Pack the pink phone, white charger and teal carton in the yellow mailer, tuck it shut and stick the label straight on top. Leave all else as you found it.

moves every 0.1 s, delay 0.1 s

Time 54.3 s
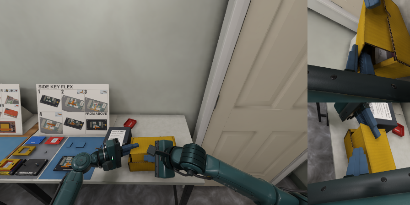C534 R493613323437567540498448585000e595598277 L482620339587518546499594466006e429621239

R516493538
R509507528
R503513512 L499502500499500500520
R500510503 L499500501496500500500
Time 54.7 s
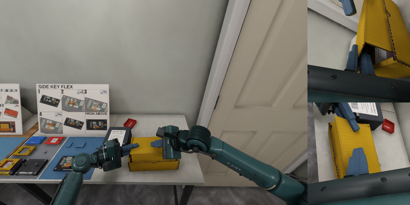C534 R497613334437567539498448585000e596594279 L482620338587517546499594466006e429621239

L498497501493500500500
L491494497
R500501499 L481493490498500500500
L472492486
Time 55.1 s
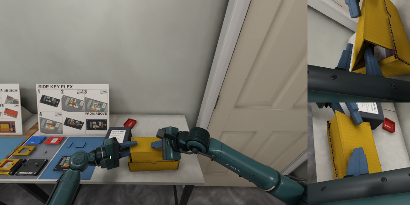C534 R497614334437567540498448585000e596595279 L479619337587521545499592460026e427621239

R500503499 L467493485
R499507497 L464499489504497501500
R499511496 L461505494508493502500
R500514495 L460511500510492502500
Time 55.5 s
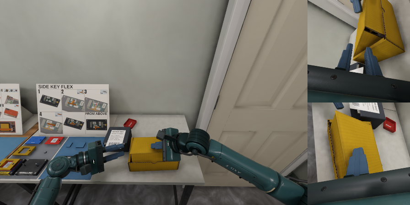C534 R497617333437567540498448585000e596596278 L463618332584520550499593464026e420619230

R500515496 L460515505510492502500
R500516497 L463516508510493502500
R500515498 L468515508508494502500
R500513498 L480509505505497501500
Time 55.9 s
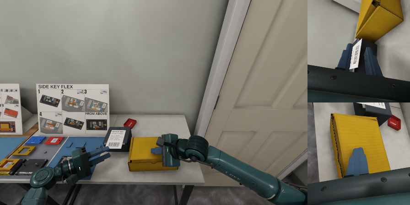C534 R497623332437567540498447585000e597598275 L447624334578514560500597478026e420619228

R500510499 L493503502
R500506499
R501500501
R506486507
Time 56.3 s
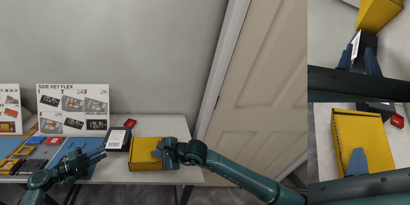C534 R497626332437567540498448585000e597599274 L445625335578513561500598480026e420619228

R512474516
R518474526
R522483533
R523488536
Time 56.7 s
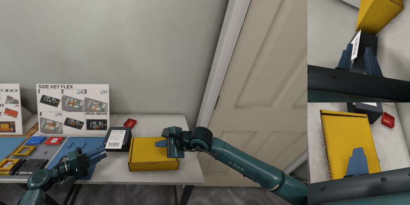C534 R504617341437567539498448585000e600592279 L445625335578513561500598479026e420619228

R522489534
R514493521
hold
hold
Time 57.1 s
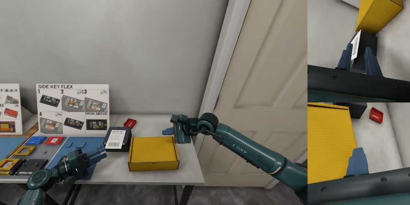C534 R510614351437567539498448585000e601588281 L445625335578513561499598479026e420619228

R500500500
L501500502
L508500508
L516499513500499500500
L518499514
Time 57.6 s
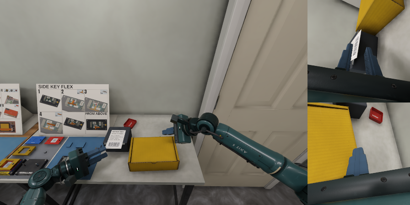C534 R510614351437567540498448585000e601588282 L448625337578513561500598479026e421619231

L515500512
L509501507
hold
hold
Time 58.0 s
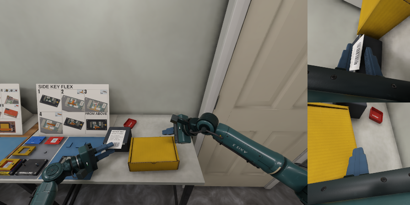C534 R510614351437567540498448585000e601588281 L453625341578513562500598479026e423620233

L500500500500500500474
hold
hold
hold
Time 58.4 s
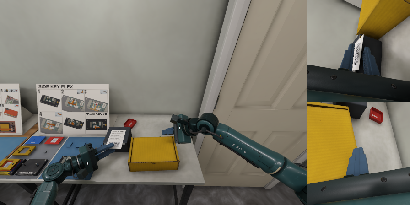C534 R510614351437567540498448585000e601588281 L453625341578513562500598479010e423620233

hold
hold
hold
hold
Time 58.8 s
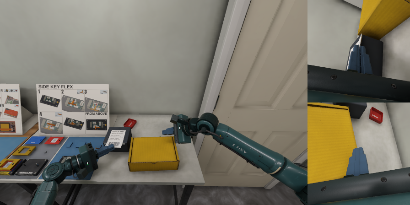C534 R510614351437567540498448585000e601588282 L453624341578513562500598480000e423620233

L500486498
L503470496e497500498
L519469492
L535480489500499500500
